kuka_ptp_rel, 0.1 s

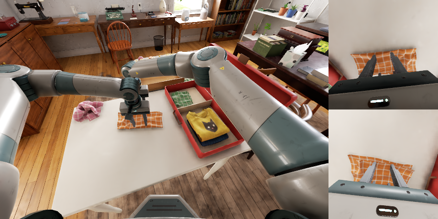R joints 93 -9 -111 62 -73 74 62, 618 147 29, -8 -1 -100, 10 -99 0, 52. L joints 88 35 -102 119 76 -79 92, 528 134 30, 9 0 -100, -10 100 0, 53. Torso joints 643. Base. Head 0 48. Camera 135 2 586, 67 0 -75, 0 -100 0

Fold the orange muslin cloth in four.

R: PTP_REL {A1 -0.26, A2 -0.07, A3 -0.18, A4 -0.13, A5 -0.19, A6 -0.25, A7 0.41}
L: PTP_REL {A1 -0.31, A2 0.01, A3 -0.19, A4 0.04, A5 -0.61, A6 0.22, A7 -0.13}
